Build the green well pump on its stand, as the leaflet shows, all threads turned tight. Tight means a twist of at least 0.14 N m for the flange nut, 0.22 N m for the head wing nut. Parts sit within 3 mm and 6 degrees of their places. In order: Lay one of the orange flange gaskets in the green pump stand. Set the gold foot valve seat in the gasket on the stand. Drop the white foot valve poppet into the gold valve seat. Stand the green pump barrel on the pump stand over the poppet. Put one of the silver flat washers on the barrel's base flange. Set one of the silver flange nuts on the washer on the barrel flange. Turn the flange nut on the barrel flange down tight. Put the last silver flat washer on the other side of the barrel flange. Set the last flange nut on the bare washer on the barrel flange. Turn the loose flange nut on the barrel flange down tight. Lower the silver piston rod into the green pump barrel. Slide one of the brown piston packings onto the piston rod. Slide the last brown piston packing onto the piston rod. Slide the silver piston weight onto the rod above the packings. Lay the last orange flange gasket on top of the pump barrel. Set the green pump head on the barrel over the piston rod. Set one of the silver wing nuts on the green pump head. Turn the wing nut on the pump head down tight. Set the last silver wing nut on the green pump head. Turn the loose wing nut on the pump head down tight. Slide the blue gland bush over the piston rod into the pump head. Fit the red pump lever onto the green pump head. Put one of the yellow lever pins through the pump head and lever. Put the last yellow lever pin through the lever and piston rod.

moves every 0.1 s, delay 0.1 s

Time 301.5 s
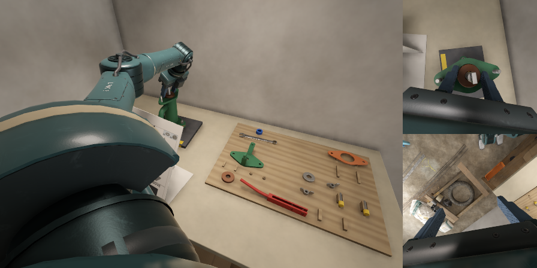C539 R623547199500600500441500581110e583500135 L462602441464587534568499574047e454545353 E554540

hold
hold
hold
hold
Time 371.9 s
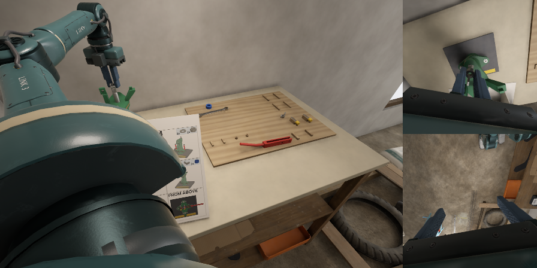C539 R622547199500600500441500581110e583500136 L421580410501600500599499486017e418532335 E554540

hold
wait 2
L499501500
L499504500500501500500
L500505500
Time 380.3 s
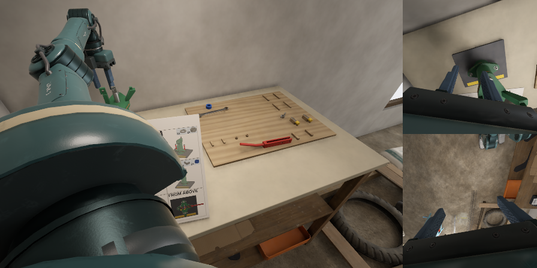C539 R622547199501600500441500581110e583500136 L411584416502600500599498485046e432538345 E554540

L516498504
L515498499
L516499497
L514498493501500500500
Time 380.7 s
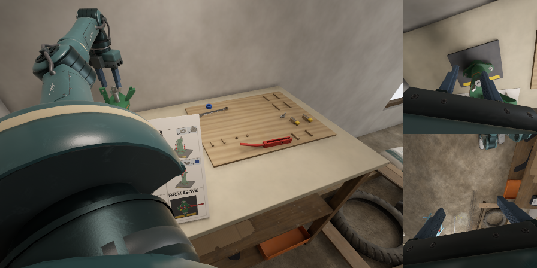C539 R623547199501600500441500581110e583500136 L417583417500600500599500485046e429538343 E554540

L507498480
L499499467e459471465
L491500468499500499500e470478470
L486501480
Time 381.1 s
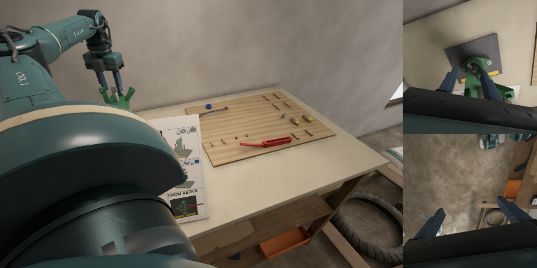C539 R623547199500600500441500581110e583500136 L418583407500600501599500485046e415528331 E554540

L478501495
L473500505
L479499512
L491499515
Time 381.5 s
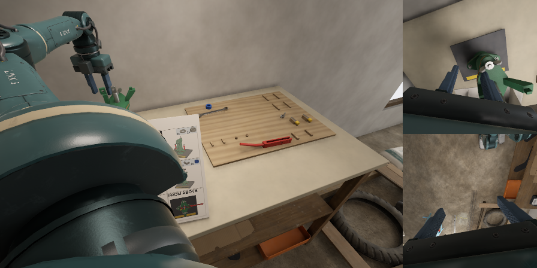C539 R622547199500600500441500581110e583500136 L409583407501600500599499485046e416529332 E554540

L500499517
L501499517501500501500
L500498518502500501500
L502501515500500500500
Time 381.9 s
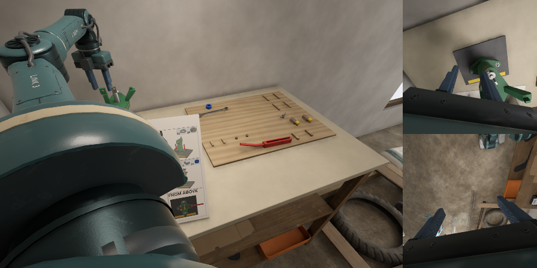C539 R622547199500600500441500581110e583500136 L408582414500600501599500485046e425535340 E554540

L510505511
L515503509499499500500
L514500505
L514498501
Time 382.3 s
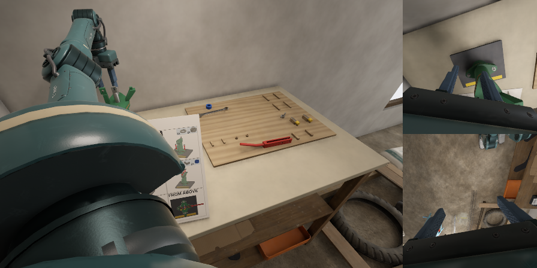C539 R622547199500600500441500581110e583500136 L413583417501600500599499485046e433539346 E554540

L514498498
L516499496
L513500496
hold
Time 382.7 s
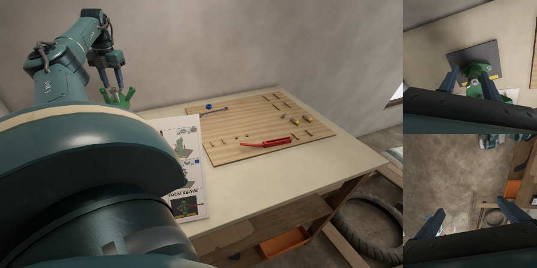C539 R622547199500600500441500581110e583500136 L419583416500600500599500485046e426536342 E554540

L501500499
hold
hold
hold
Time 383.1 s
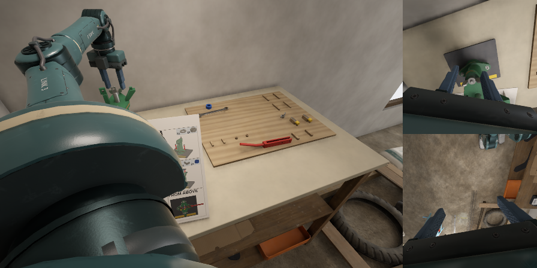C539 R622547199500600500441500581110e583500136 L419583416501600500599499486046e426536341 E554540

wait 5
Le501503502
hold
hold
hold
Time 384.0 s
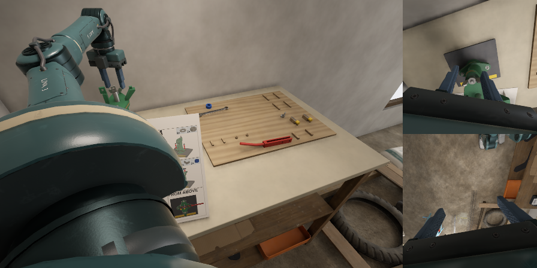C539 R622547199500600500441500581110e583500136 L419583416501600500599499486046e426536341 E554540

L500500499e498498499
L499500497e494497497
L499500495e491497495
L499500494e490499494
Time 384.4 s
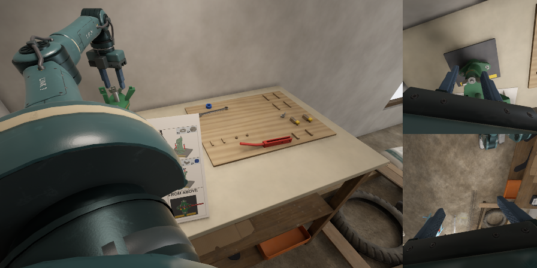C539 R622547199500600500441500581110e583500136 L419583415501600500599499486047e424535340 E554540

Re501500500 L499500493e491502493
L499500493e490502493
L499499493
L499499493500501500500
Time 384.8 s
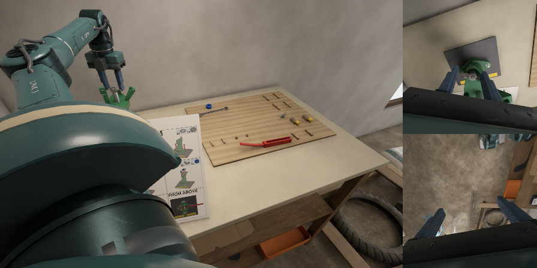C539 R622547199500600500441500581110e583500135 L419583412501600500599499486046e421536337 E554540

L499499493
L499499493
L499500493
L500500493
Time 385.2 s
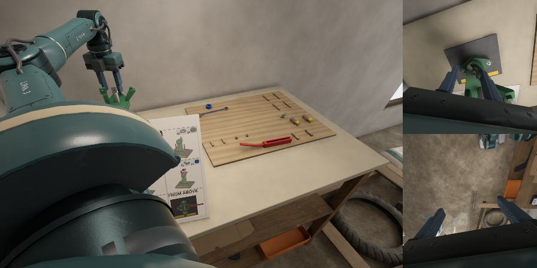C539 R622547199500600500441500581110e583500135 L418583410500600501599500485046e417535334 E554540

L500499494
L500499494
L500500494
L498500495
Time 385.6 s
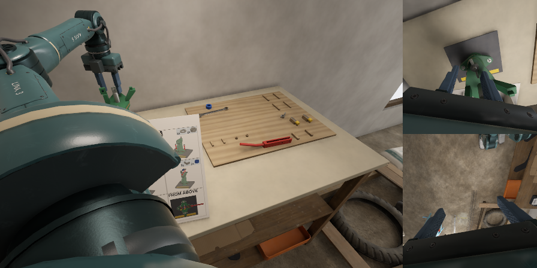C539 R622547199500600500441500581110e583500136 L418583407500600501599500485046e415534332 E554540

L497500496
L495500496
L494500496499500500500
L494500497
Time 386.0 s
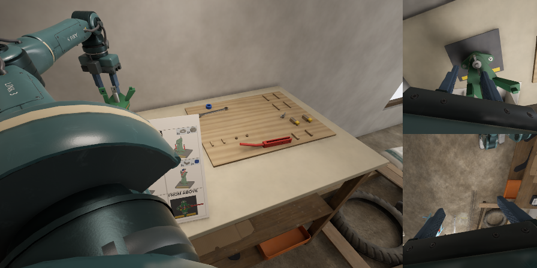C539 R622547199500600500441500581110e583500136 L417583405501600500599499485046e413534330 E554540

L495500497
L494500497
L494500499
L493500501
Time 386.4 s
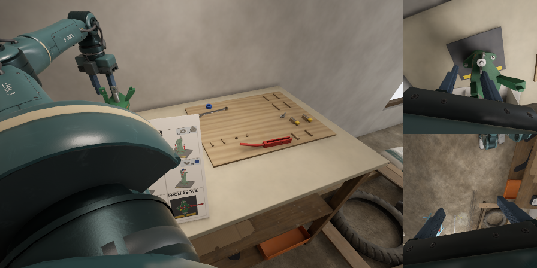C539 R622547199500600500441500581110e583500136 L415583405501600500599499484047e413533330 E554540

L493500502
L500500500500500500500
hold
hold
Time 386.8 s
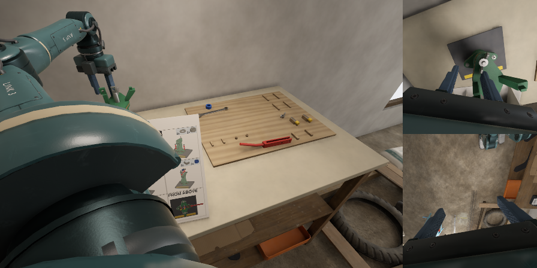C539 R622547199500600500441500581110e583500135 L414583404501600499599499484046e413533330 E554540

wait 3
L498500501501500500500
L495499502
L493499502501499501500
L491499503501499501500
